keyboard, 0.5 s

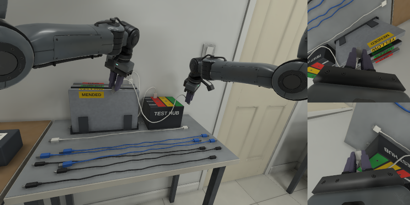R 219 246 769, 3 92 40, -54 35 -77, 19. L -146 164 599, -25 93 28, -90 -33 28, 19. Base. Camera 405, 3 35 94, 100 -10 0

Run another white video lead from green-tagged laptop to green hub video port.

R> a41 r19 w34 i6 e13 j15 x19 L> d35 r24 w50 i14 q12 l8 x19
